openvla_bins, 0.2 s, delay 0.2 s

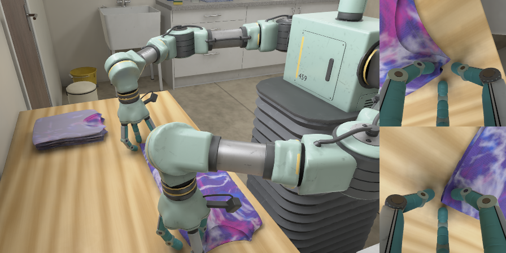R -152 50 922, 12 85 52, 36 45 -82, 31, tips 0 -23 147, 21 12 147, -20 12 147. L 1 234 592, 11 84 52, 36 46 -81, 31, tips 0 24 146, 21 -12 146, -20 -11 146. Base. Camera 509, 0 -87 -49

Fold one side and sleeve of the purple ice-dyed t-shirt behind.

130 127 127 128 128 128 31 128 131 126 124 126 126 132 125 126 129 126 129 128 128 128 38 128 126 128 127 128 128 128 128 128 128 128 128
